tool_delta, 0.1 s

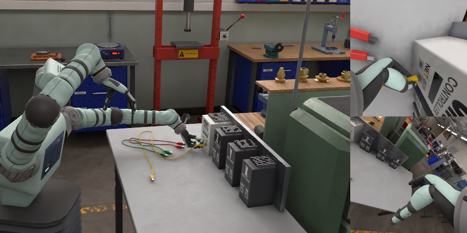R -172 499 1349, 0 100 0, 99 0 -11, 81, tips 13 -10 103, 18 89 104, 3 90 105. L 163 867 1884, 85 3 -53, 3 -100 -1, 2, tips 13 -30 104, 13 -50 105, 6 -38 53. Base. Camera 914, 1 36 93, 100 -4 0

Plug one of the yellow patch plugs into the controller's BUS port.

R500500500 L505500505500500500498t503477490i505524489m500501501
